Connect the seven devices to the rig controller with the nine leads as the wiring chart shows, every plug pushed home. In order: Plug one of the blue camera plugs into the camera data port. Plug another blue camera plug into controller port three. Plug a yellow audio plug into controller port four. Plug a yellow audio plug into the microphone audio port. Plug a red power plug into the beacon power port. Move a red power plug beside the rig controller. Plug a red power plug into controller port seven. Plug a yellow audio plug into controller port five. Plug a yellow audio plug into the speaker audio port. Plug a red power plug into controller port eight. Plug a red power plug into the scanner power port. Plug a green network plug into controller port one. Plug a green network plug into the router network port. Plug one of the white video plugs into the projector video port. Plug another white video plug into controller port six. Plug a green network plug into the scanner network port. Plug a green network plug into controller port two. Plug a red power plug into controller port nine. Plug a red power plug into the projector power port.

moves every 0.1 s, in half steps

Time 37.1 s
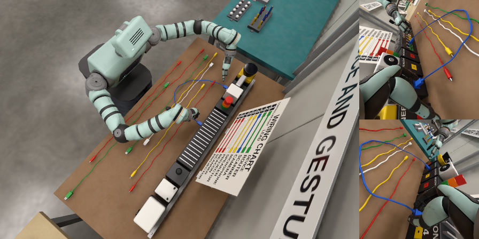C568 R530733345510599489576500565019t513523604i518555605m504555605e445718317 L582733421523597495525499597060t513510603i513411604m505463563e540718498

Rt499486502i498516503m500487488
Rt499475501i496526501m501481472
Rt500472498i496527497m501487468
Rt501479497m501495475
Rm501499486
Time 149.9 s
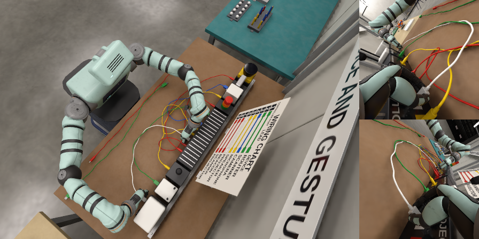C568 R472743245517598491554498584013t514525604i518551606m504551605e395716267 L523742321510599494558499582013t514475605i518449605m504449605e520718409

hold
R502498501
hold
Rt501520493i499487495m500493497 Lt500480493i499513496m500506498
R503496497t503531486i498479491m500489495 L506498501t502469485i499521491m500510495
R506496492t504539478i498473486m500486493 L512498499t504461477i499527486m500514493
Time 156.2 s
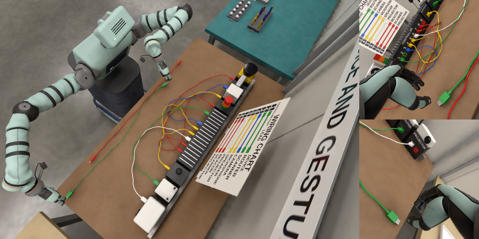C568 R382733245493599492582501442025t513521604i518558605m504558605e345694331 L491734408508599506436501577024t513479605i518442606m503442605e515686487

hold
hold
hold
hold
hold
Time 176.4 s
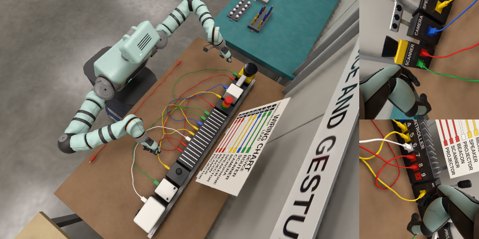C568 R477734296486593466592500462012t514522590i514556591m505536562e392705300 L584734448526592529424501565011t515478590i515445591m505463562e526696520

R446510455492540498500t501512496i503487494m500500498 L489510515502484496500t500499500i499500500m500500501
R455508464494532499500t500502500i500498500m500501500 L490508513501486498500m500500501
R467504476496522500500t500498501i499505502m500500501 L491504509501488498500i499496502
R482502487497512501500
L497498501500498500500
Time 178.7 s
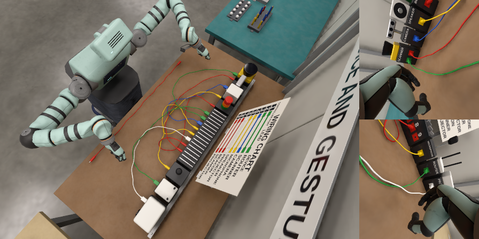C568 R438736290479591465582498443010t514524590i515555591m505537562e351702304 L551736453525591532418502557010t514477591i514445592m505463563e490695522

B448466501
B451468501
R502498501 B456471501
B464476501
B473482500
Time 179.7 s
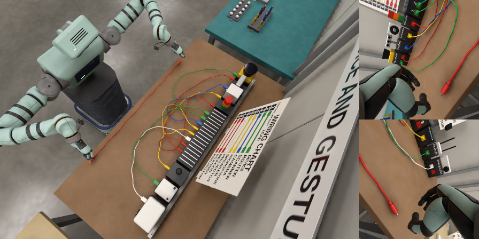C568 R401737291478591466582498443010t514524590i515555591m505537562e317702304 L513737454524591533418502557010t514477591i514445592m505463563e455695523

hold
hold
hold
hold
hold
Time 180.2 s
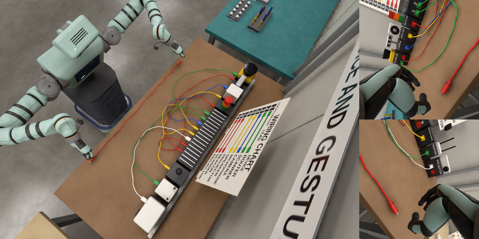C568 R400737292479591465582498443010t514524590i515555591m505537562e317702304 L512736454525591533418502557010t514477591i514445592m505463563e455695523

hold
R499516502 L496516498
R502538501 L497538497
R505558498 L498558495
R507566499 L499566493
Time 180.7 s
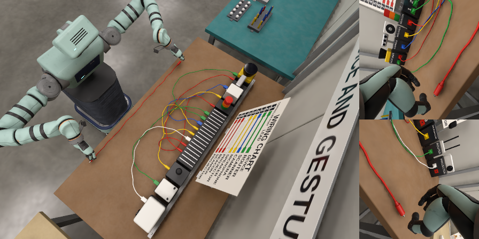C568 R401745291479591466582498443010t514524590i515555591m505537562e318704304 L512744453525591533418502557010t514477591i514445592m505463563e456697522

R504560500500500500500 L498560495
R502544501 L498544499
R497526501 L497526501
R497514501 L497512503
L497504501
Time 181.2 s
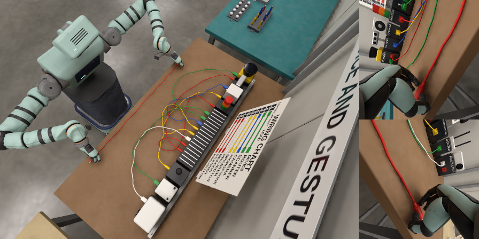C568 R402756291478591465582498443010t514524590i515555591m505537562e319708302 L512756453525591533418502557010t514477591i514445592m505463563e459701522

hold
hold
L499498502t500499500
Rt500502500i500498500 Lt500497500i500503500
Rt500505500i500496500 Lt501495500i501505500
Ri500496500 Li501505500
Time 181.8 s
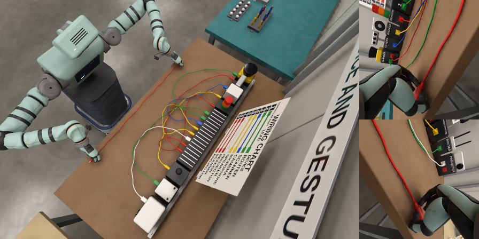C568 R402756291478591466582498443006t514526590i515553591m505537562e319709302 L512756452525591533418502557006t515474591i515448592m505463563e459701521

Ri500496500 Lt500497500i501505500
Ri500496500 Li501505500
Rt500496500i500498500 Lt500501499i500502499m500500499
Rt501502498i501495498m500500499 Lt501494496i501507495m500500497
Rt501510494i502490494m500500497 Lt501487493i502512492
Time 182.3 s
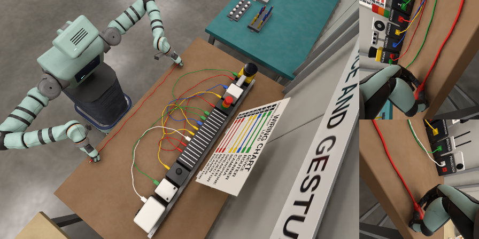C568 R402756291478591466582498443003t515527590i515549591m505537562e319709302 L512756452524591533418502557002t515473589i516452591m505463561e459701521

Rt502515492i503487491 Lt501490495i502509495m500500497
Rt501512495i502489494m500500497 Lt501494498i501507498m500500497
Rt501508497i502491496m500500497
Rt500505499i500494498 Lm500500497
Rt501506498i498493497m500500497
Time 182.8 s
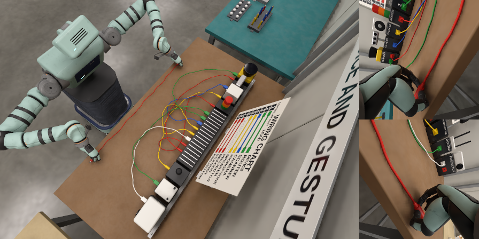C568 R402756291479591466582498443002t514529589i516549591m505537557e319709302 L512756452525591533418502557002t515472590i516452591m505463557e459701521

Rt501505498i499494497
Rm500500498 Lm500500498
R499496502m500500498 L497496501m500500498
R500484504500496500500 L496486498502504501500m500500498
R503470508501490498500 L493470490502510501500m500499498
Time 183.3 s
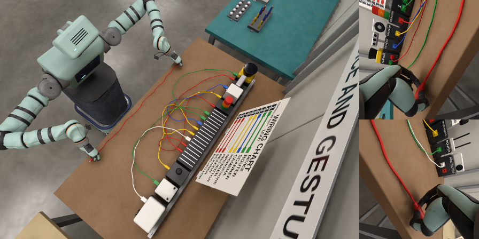C568 R402754292479592465583498445002t514528590i515549591m505537554e319708302 L512754452525591533419501559002t515472590i516452592m505463554e459701521

R509454509500480496500m500501498 L486454472504520500500
R517442506500470496500 L479442449506530501500
R527438499501464494500 L475438420508538502500
R533440495502458492500t502507497i502492495 L472440402509542500500t501493497i500507495
R537444491502456492500t502509496i502491494 L470444392509544500500t501491496i501509494
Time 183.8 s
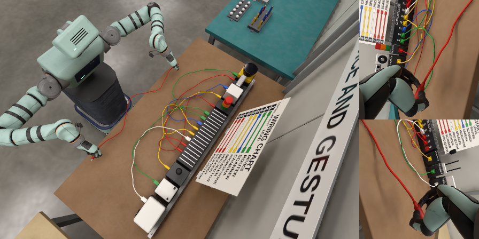C568 R409741292494592462595494470003t515528590i515549591m505538552e315703305 L507741435533589530439496579002t515472590i516452592m505462553e468708514

R537448491502454490500t501511495i502489493 L469448389510546502500t501492497i501508495
R537464491501454489500t501512494i502488493 L467464384510546502500t501491496
R538482489501456489500t502514493i502487491 L466482381509544500500t501490495i502510494
R540494490502456490500i500486491 L465494379509544500500t502488494i503511493
R542498490501454489500 L465498379508546502500t502487494i503513492
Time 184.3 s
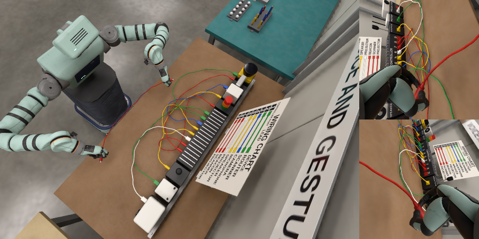C568 R422733289520592467598485516002t515529589i516548591m505538552e318705303 L498733399544587522482485597002t515472589i515452591m505462553e482716483

R542498490500454491500 L466498381508546502500t502485493i503514491
R542496490500456491500 L466498381506544501500
R540498490500456491500 L467500384506544501500t502484492i504516490
R537500491500456491500 L470500392506544501500i503516490
R534502493500458491500 L475502405506542501500
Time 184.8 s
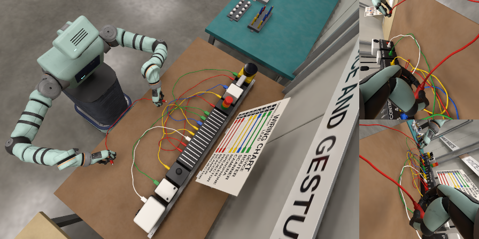C568 R434734286539590480581477555002t515529589i516548591m505538552e330717299 L489733366549586509523476594001t515471590i515452592m505462553e481719452

R528502495500460491500 L477506419506540501500
R527504495499462493500 L480506429506538501500
R524504496499464493500 L483506435504536500500
R519502498500472496500 L488506448504530500500
R513500500500480496500 L492502464502520501500
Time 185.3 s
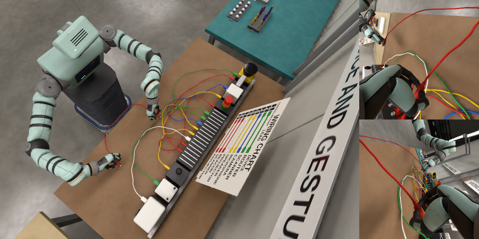C568 R441736284548587495557473577002t515529589i516548591m505538552e346725298 L484735347550587499553470580001t515471590i516452592m505462553e473719432

R508498502499490497500 L497500483500510500500
Rt502512494i502488492
Rt501508497i501492495 Lt502486493i503514490
Rt501505499i501494497 Lt501491496i502510494m500500499
Lt500494498i501508496
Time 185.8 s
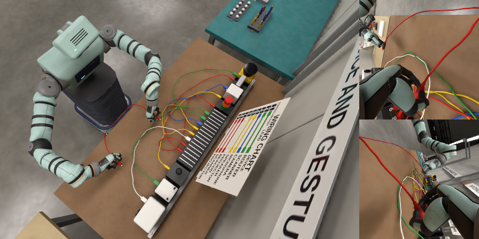C568 R442736284549587496555472579003t515528590i516548591m505538552e349726299 L484736346550587498555470578002t515472590i517452592m505462552e472718430

Rt501505498
L500496504i500508495
L502496505t501493497
hold
hold
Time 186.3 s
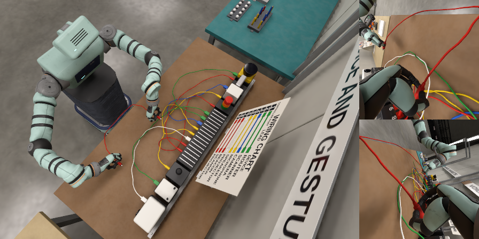C568 R442736284549587496555472579003t515528590i516548591m505538552e348726299 L485736346550587498555470578002t515472590i515452592m505462552e472719430

hold
B503498500
B511493500
B523485500
B534478499
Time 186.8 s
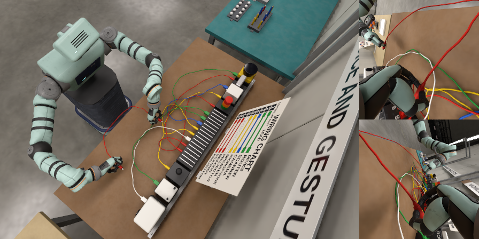C568 R445735278549587495555473579003t515528590i516548591m505538552e351726293 L487735339550586497555471578002t515472590i515452592m505462552e474719424

R502506492502498501500 B542473499
B547470500
R497494503500500500500 B549469500
B547471499
B541474499
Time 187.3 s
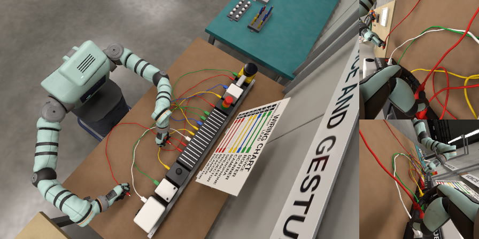C568 R456736248549587497555472579003t515528590i516548591m505538552e362726266 L499736310550587498555470578002t515472590i515452592m505462552e486719397

L497494507 B532479500
B522486500
B510494499
hold
R498492510
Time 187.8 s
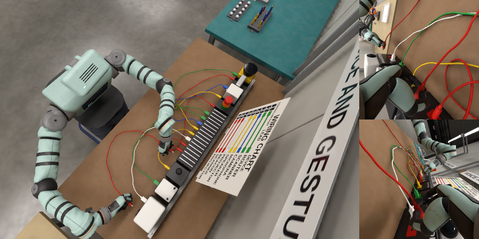C568 R459735240549587496555472579003t515528590i516548591m505538552e366725255 L502735302550586497555470578002t515472590i515452592m505462552e490718386

hold
hold
hold
hold
hold
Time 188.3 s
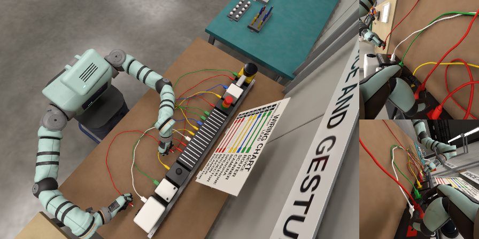C568 R459736240549587496555472579003t515528590i516548591m505538552e366726255 L502736301550587498555470578002t515472590i515452592m505462552e490719385

hold
hold
R504506500501500503500 L504508500501500503500
R512516497503498503500 L509518495503500503500
R519528493503496503500 L515530491504498506500
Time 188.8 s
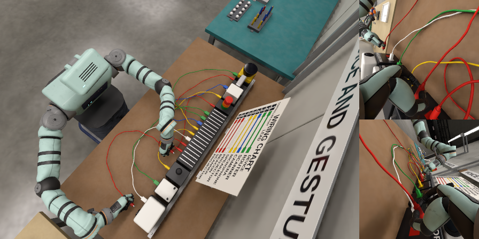C568 R461739239548588498555472579003t515528590i516548591m505538552e369726255 L504739300548588499556470578002t515472590i515452592m505462552e489719385

R522534490504496506500 L518536490505498509500
R521530492504496506500t501508496i501492495 L515532491506500507500t501492497i502509495m500500501
R514520498500498504500t501510495i501491494 L511522496503500503500t501490496i502510494
R505508502499500502500t501508496i501492495 L503508499501500503500t501488495i502512493
Rt501506498i501494497 Lt501493497i501508495
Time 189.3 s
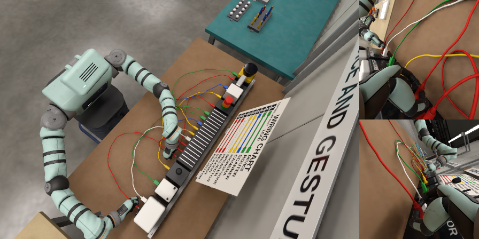C568 R465746237544590501554472579002t515528590i516548591m505538552e377728257 L507746298543590503557471577002t515472590i516452592m505462553e487721381

R498496504i501494497 L498496504
hold
hold
hold
hold
R498494505
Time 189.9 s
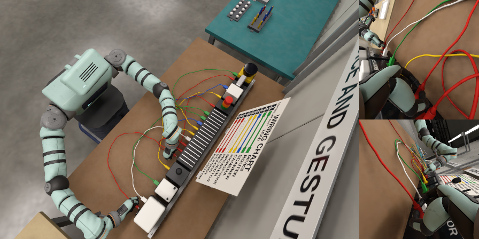C568 R465746237544590501554472579003t516528590i516548591m505538552e377728257 L507746298543590502557471577002t515472590i515452592m505462553e487721380

hold
hold
hold
R501496503500494500500 L498496504497498497500
R503498503500490500500 L501496503494496493500
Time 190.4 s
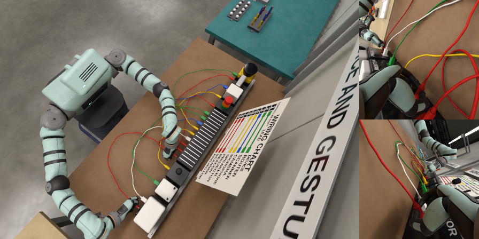C568 R465745237544590503552472581003t516528590i516548591m505538552e378728257 L507746298545589502555471578002t515472590i515452592m505462553e487721381

R505498502500492500500 L504498502496496494500
R504496500e533502510 L506498501497496497500
R504496500498498499500 L504496500
R504498500 L504496500
R502496501 L503496499
